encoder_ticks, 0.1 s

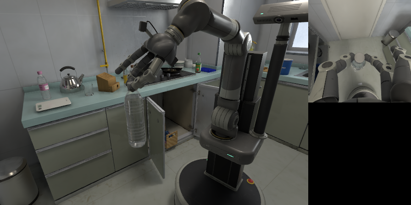R joints 5 -8 2 87 -39 69 96, 603 -109 1144, 65 -33 -69, -42 -90 4, 23, tips 0 -25 175, 30 95 176, 0 21 177, -30 94 176. Torso joints 447. Base. Camera 926 288 1290, -66 -64 -39, -68 73 -3
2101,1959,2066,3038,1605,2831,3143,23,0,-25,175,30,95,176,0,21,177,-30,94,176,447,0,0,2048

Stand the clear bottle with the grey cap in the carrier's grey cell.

2101,1958,2064,3037,1607,2831,3140,8,0,-1,165,30,94,176,0,-15,159,-30,94,176,447,-38,-1,2093
